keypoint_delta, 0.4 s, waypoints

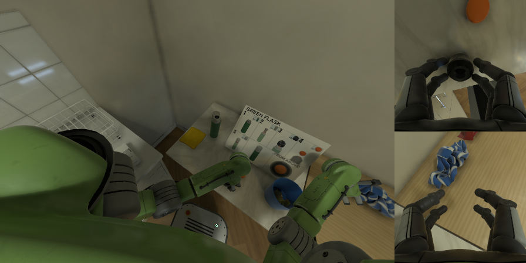R 678 642 119, 69 71 -13, -18 0 -98, 56, tips 18 -36 147, 18 36 146, -18 36 146, -18 -36 146. L 168 760 197, 0 100 0, 54 0 -84, 48, tips 18 32 147, 18 -32 146, -18 -32 147, -18 33 147. Base. Camera 788, 0 82 57, 100 0 0

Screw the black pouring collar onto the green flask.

R500500500501500504499500496t500500499i500500500m500500500r500500500 L500505500493500512508500488t500492499i500510499m500510499r500489499 B500500500
